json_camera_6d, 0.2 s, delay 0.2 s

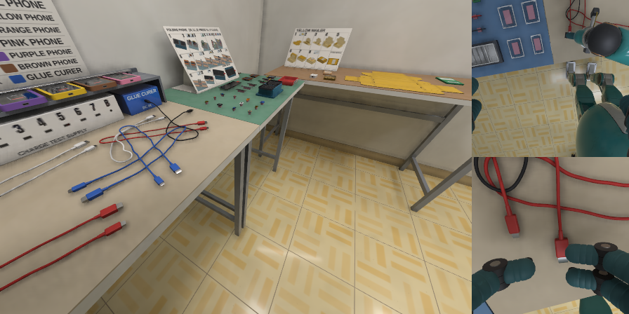R -352 186 97, 0 78 62, 73 -43 53, 24, tips 0 -21 129, 12 20 131, -12 20 131. L -401 -84 -271, 0 78 63, 70 -45 56, 126, tips 0 75 145, 12 -74 147, -12 -74 147. Base. Head -46 39. Camera 254, 0 -78 -63
{"right": {"position": [-0.352, 0.186, 0.097], "rotation": [-0.686, -0.452, 0.570, 0.728, -0.431, 0.534], "gripper": 0.024, "thumb": [0.000, -0.021, 0.129], "index": [0.012, 0.020, 0.131], "middle": [-0.012, 0.020, 0.131]}, "left": {"position": [-0.401, -0.084, -0.271], "rotation": [-0.718, -0.438, 0.541, 0.696, -0.452, 0.558], "gripper": 0.126, "thumb": [0.000, 0.075, 0.145], "index": [0.012, -0.074, 0.147], "middle": [-0.012, -0.074, 0.147]}, "base": [0.000, 0.000, 0.000], "head": [-0.800, 0.682]}

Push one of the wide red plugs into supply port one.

{"right": {"position": [-0.350, 0.184, 0.098], "rotation": [-0.686, -0.453, 0.569, 0.728, -0.428, 0.536], "gripper": 0.025, "thumb": [0.000, -0.021, 0.129], "index": [0.012, 0.019, 0.131], "middle": [-0.012, 0.020, 0.131]}, "left": {"position": [-0.397, -0.087, -0.271], "rotation": [-0.717, -0.440, 0.540, 0.697, -0.449, 0.560], "gripper": 0.126, "thumb": [0.000, 0.075, 0.145], "index": [0.012, -0.074, 0.147], "middle": [-0.012, -0.074, 0.147]}, "base": [0.000, -0.002, 0.001], "head": [-0.798, 0.682]}
